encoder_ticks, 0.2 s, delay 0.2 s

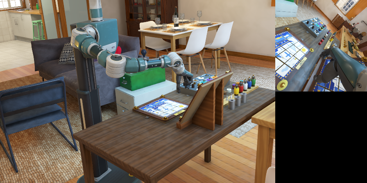R joints 71 19 -83 77 91 -55 -33, 556 110 973, 0 0 -100, 10 100 0, 69, tips 15 5 124, 23 89 126, 6 89 126, -10 40 66, -21 39 59. Torso joints 793. Base. Camera 1354 -1438 1605, -55 76 -34, 82 56 -7
2858,2259,1109,2929,3088,1424,1673,69,15,5,124,23,89,126,6,89,126,-10,40,66,-21,39,59,793,0,0,2048

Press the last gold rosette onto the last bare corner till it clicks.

done
